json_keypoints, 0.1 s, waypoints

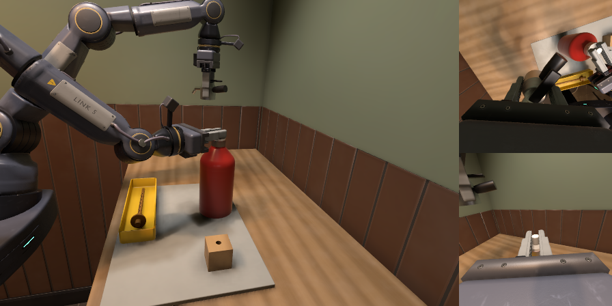R 586 239 241, 77 64 0, 64 -77 0, 12. L 543 404 326, 0 0 -100, -15 -99 0, 47. Base. Camera 597 -402 412, 3 94 -33, 100 -1 6
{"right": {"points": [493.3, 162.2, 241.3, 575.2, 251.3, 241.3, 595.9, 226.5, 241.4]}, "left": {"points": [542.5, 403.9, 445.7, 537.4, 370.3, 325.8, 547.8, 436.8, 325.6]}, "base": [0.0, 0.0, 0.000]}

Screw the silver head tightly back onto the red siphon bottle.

{"right": {"points": [493.0, 162.2, 241.9, 562.4, 266.6, 241.5, 608.5, 210.9, 242.1]}, "left": {"points": [542.2, 403.9, 446.3, 538.1, 375.4, 326.3, 547.1, 431.8, 326.2]}, "base": [-0.6, -0.1, 0.000]}
